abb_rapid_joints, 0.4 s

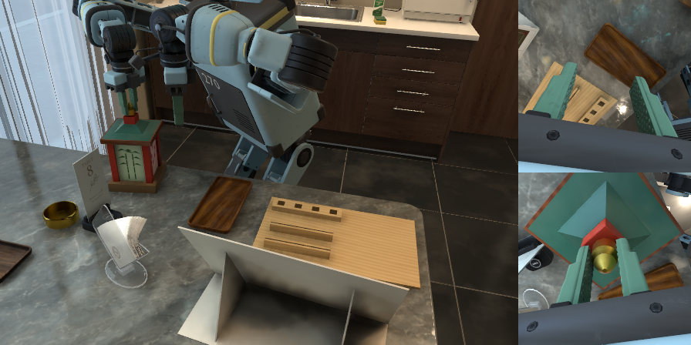R joints 135 27 -100 119 105 -81 160, 385 -73 256, 0 0 -100, -94 -33 0, 25. L joints 151 55 -101 123 117 -94 39, 380 237 356, 1 0 -100, -47 -88 0, 56. Torso joints 421. Base. Camera 808 1086 783, -53 -66 -53, -79 61 3
T_ROB_R: MoveAbsJ [134.6,26.9,-99.7,119.1,104.9,-81.4,160.3], vmax, fine, tool0;
T_ROB_R: g_MoveTo 25.0;
T_ROB_L: MoveAbsJ [150.9,55.1,-101.0,123.2,116.8,-94.4,39.1], vmax, fine, tool0;
T_ROB_L: g_MoveTo 55.6;
Set_torso [421.4];
Set_base [0.0,0.0,0.0];

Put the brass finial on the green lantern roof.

T_ROB_R: MoveAbsJ [134.2,27.0,-99.9,119.0,104.8,-81.2,160.1], vmax, fine, tool0;
T_ROB_R: g_MoveTo 37.3;
